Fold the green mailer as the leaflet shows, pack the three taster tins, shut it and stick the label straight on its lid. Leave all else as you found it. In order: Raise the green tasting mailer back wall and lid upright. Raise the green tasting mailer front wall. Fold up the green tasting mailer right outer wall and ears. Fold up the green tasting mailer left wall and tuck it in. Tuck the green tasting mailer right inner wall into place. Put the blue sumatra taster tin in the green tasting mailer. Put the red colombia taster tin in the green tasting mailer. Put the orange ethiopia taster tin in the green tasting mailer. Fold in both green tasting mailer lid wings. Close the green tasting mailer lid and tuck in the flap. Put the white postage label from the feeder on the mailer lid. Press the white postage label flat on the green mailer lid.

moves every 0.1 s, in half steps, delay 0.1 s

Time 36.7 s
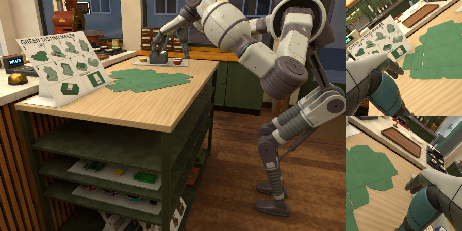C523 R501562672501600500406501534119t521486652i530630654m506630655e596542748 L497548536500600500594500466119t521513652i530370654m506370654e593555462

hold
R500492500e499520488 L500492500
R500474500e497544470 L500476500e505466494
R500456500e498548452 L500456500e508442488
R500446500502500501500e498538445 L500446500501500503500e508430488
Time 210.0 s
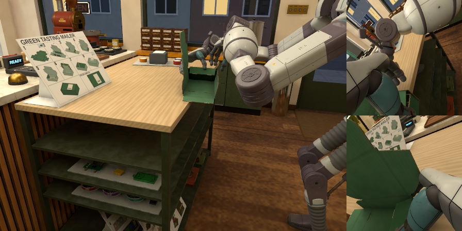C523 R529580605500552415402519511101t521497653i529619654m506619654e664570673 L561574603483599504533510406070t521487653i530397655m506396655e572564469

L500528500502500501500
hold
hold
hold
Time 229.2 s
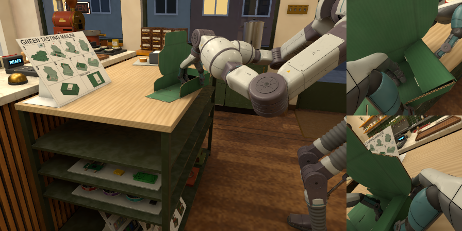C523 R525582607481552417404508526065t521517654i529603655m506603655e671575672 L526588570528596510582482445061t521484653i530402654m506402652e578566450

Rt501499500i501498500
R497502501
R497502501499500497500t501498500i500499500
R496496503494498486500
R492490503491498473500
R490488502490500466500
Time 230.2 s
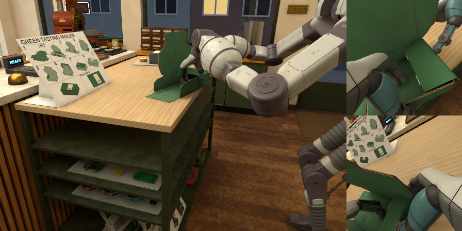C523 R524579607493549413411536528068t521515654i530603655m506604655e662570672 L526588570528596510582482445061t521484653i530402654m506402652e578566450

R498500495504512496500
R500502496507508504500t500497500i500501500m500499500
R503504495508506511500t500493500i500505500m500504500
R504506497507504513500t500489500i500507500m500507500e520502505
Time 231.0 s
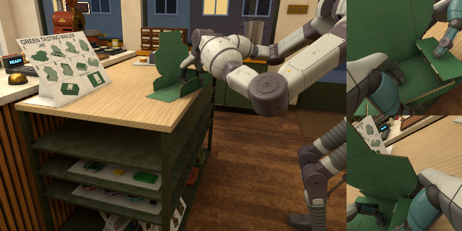C523 R524580606483554418412529538087t522503653i530610655m506612655e665569674 L526588570528596510582482445061t521484653i530402654m506402652e578566450

Rt499503500
Rt499503500m500499500
Rt499504500
Rt498504500m500499500
R499502497
R502502496t498504500
R504502493t498504500
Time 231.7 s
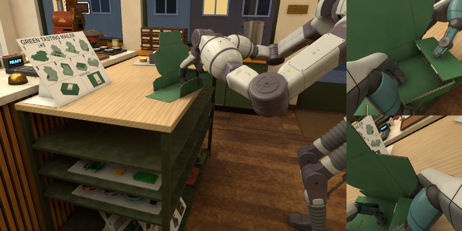C523 R524579605483554417412530538085t522505653i530610655m506611654e665569674 L526588570528596510582482445061t521484653i530402654m506402652e578566450

R505502491t498504500m500498500
R505504491501500503500
R504504493503500508500
R504508496505500512500t500500501m500497500
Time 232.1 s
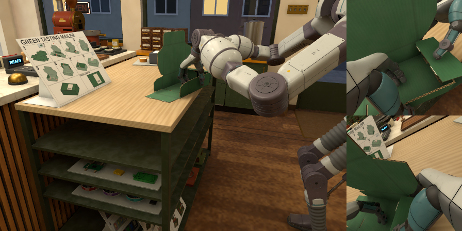C523 R525579604482554418412528538082t521509653i530610655m506611654e666570674 L526588570528596510582482445061t521484653i530402654m506402652e578566450

R503510495505500512500
R501510494504500509500t497499500
R500510496m500496500
Rt493499500
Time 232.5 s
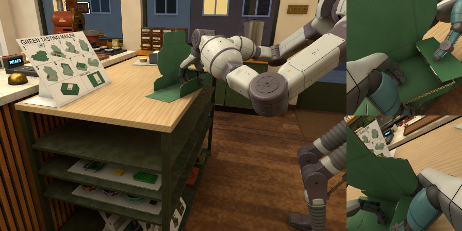C523 R526579604479555419410522538083t526507654i529610655m505611655e668571674 L526588570528596510582482445061t521484653i530402654m506402652e578566450

R497502501500500500500t492499500i501499500 L497502501500500500500
Rm501496500
R498502499t491499499
hold
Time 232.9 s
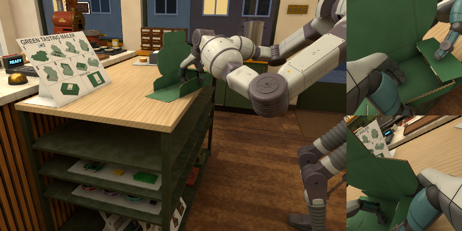C523 R526579604479555419410522538083t523506654i530610655m506610655e668570674 L526588570527596510582483445061t521484653i530402654m506402653e578566450

hold
R499512497503500504500t493501499i499500500 L503514499498498495500
R498516495504500506500t493501499 L505522498496498491500
R498518495504500506500t492502499
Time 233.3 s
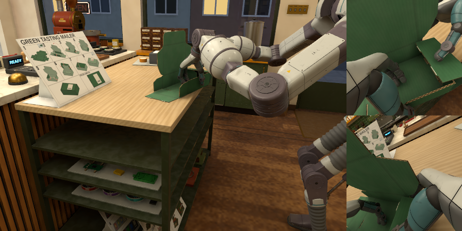C523 R526579604478555419410521539084t523505653i530610655m506609655e668571674 L526588570528596510582482446061t521484653i530402654m506402653e578566450

L503522499497500492500
Rm500497499 Lt501497500i500501500m500500502
Rt490503499m500498499
Rt489503499 Lt500496500
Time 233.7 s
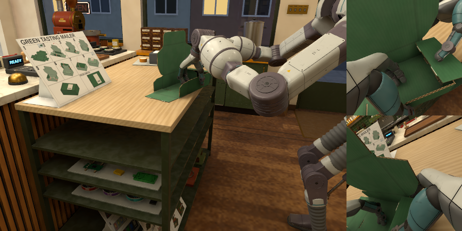C523 R526579604478554419410520538084t524505653i529610655m506609654e668571674 L526588570529595510582481446061t521484653i530403654m506402652e578566450

hold
Rt488504500
hold
Rt487504500m499498500
Rt487504500 L505512498
Rt487505499 L509496496
Rt487505499 L526488484
Rm500499501 L551488465t501500500i500499500
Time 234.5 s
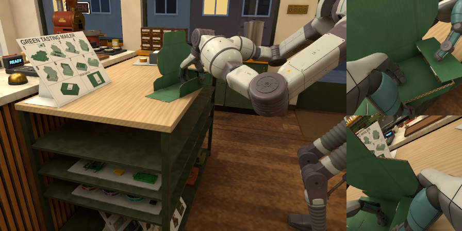C523 R526579604479554419410521538084t523505654i529610655m505609654e668571674 L527588570529595509582480446059t521481653i530403654m506401653e578566450

Rt486506499 L559494458t500503500
L547498465
R498518495504500504500t486506499 L527500482499498497500i500499501
R496520496504496504500t486506499m501499500 L516502495499494497500
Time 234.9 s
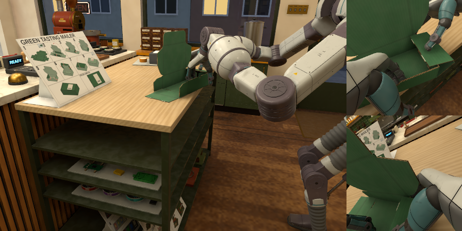C523 R526579604478554419410521538084t522506653i529610655m505610655e668571674 L537586563531595509582479446060t521482653i530402654m506401654e581567442

R495520493504490504500 L515502501498488499500i500499500
R496520491504486504500t486507498 L519502503500486500500
R494520490504484504500t485507498m500499499 L521502504500484500500
R493520492504484504500t485507498m500499499 L521502506501482498500e504506502
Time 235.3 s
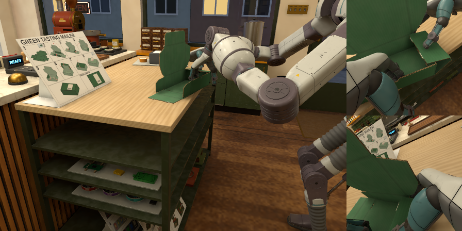C523 R525579603483554418408521532084t523505653i529610655m506610655e666570674 L541586563530595511585479452062t521483653i530401655m506400654e583568441

R493520492504482504500 L519502507498482499500m500502500
R493520492504482504500 L520502505498482499500
R495520493504482504500t484508499 L519502507498482499500
R496518491504482504500t483508499 L520502505500482500500
